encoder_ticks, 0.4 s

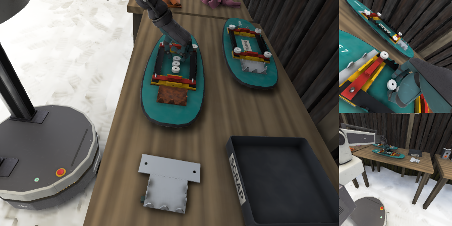R joints -1 81 72 -1 -44 2, 706 19 909, 0 0 -100, 100 -1 0, 33, tips 14 24 122, 24 72 123, 6 72 123, -8 30 76, -18 32 68. Torso joints 693. Base. Camera 684 -661 1338, 3 68 -73, 99 7 10
2041,2972,72,2032,1544,2070,33,14,24,122,24,72,123,6,72,123,-8,30,76,-18,32,68,693,0,0,2048

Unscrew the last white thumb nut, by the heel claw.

1983,3013,81,1824,1451,2431,33,14,24,122,24,71,123,6,72,123,-9,31,78,-18,33,70,693,0,0,2048
